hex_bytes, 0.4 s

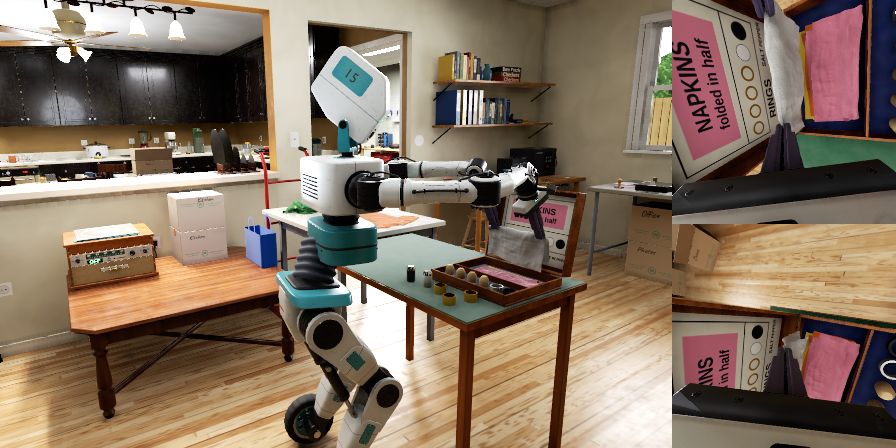R 709 390 1545, 40 88 25, -75 48 -46, 2. L 609 389 1707, 40 88 25, -75 48 -46, 2. Base. Camera 578, 0 21 98, 100 2 0

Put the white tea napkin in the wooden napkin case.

80079C902800800800FA27FD79E908800800800FA4800800800
